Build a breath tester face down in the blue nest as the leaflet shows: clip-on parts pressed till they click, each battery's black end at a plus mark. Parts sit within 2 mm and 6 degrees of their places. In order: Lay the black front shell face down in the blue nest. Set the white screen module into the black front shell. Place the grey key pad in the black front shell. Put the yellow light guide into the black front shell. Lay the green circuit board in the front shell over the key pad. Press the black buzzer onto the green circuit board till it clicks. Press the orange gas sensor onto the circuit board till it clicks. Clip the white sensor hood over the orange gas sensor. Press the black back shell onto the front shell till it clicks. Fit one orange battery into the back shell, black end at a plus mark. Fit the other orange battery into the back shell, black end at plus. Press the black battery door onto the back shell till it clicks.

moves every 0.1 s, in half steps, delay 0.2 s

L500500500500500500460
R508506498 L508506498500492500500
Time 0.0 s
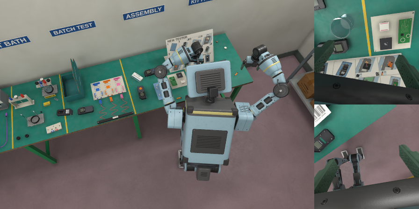C563 R664873516501600500600499495110e696838448 L558878526500600500400500505110e493855498

R521514494 L521516496500478500500
R544528489 L540528496500462500500
R564542484 L556540492500446500500
R580550480 L565546492500436500500e537492506
R585554478 L565546492500434500500e540490504
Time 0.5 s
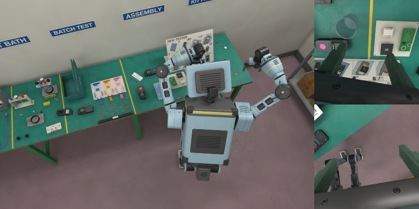C563 R671878514501600500600499495110e699840446 L564882525500600500401500484070e495855498

R587556477 L564546490502434499500e542498508
R587556477 L564548490502434499500e545514518
R585556478 L565546492499434498500e549516518
R585556478 L565546492499434498500e551518517
R587556477 L564548490500434500500e553522516
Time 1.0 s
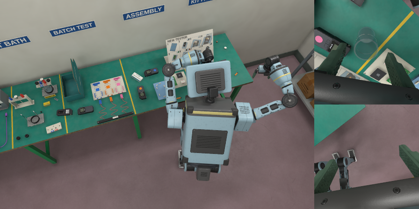C563 R694892508500600500600500495110e714855437 L581895523500600500429500430070e507855501

R587556477500502500500 L566546489502434499500e554520513
R582554477 L565546492502434499500e556528514
R577550479 L565546492500434500500
R560540486 L564550490499434498500
R538524490 L564550490502434499500
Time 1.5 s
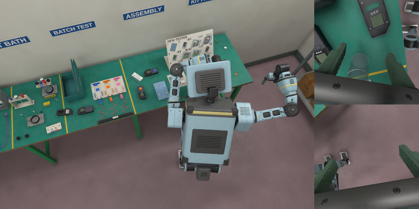C563 R716908501500600501600500494110e724876429 L599908520500600500483500401070e522860505

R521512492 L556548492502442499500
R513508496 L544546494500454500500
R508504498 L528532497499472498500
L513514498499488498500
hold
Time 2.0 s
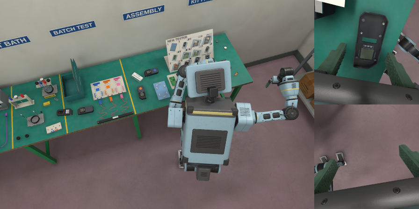C563 R725913499500600501600500494110e726886427 L614921518499600500534500406070e537864505

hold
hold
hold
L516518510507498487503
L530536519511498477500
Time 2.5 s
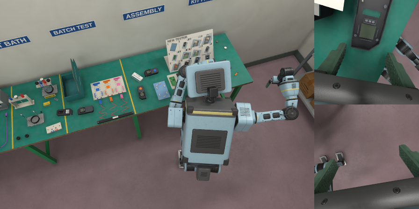C563 R725913499500600500600500494110e726886427 L615922517500600500537500407070e538865505

L523542515508498480500
L511536508
R500500500 L504520500501500497500
L502506499
hold
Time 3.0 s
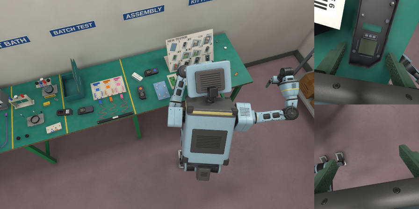C563 R725913499500600500600500494110e726886427 L619930520512599505538500408073e536869507

L498500501500500500482
hold
L500500500
hold
hold
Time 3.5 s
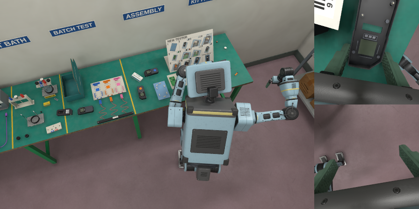C563 R725913499500600500600500494110e726886427 L619930520513599505538500408057e536870507

L500500500500500500497
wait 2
L502482490
L501464479500502500500
L480446474502514499500
L453440472500528500500e444466495
L427454461500544500500
L415480446500556500500
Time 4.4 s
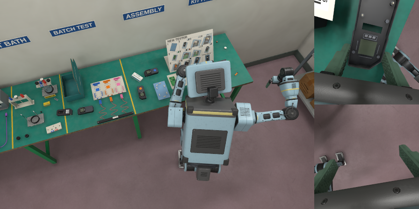C563 R725913499500600500600500494110e726886427 L618924517513599505534500406057e534866506

L408496441498560501500
L403500441498562501500
L399500450498560501500
L394502462498556501500e400518487
L389502475498550501500
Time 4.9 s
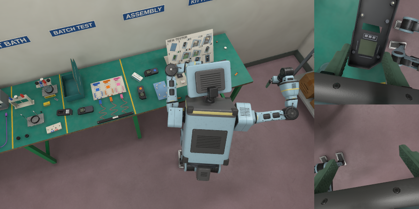C563 R725913499500600500600500494110e726886427 L595917504514599499485501401057e510865507

L387502485498544501500
L387502498499540503500
L388502509499534503500
L386502514498532501500e403532450
L388500518498530501500
